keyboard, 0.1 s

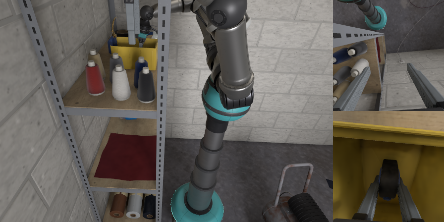R -134 464 1109, -21 98 3, -5 2 -100, 32. L -82 185 593, 0 100 0, -3 0 -100, 80. Camera 1079, 2 61 80, 100 -4 0

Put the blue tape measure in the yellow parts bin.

R> f2 x32
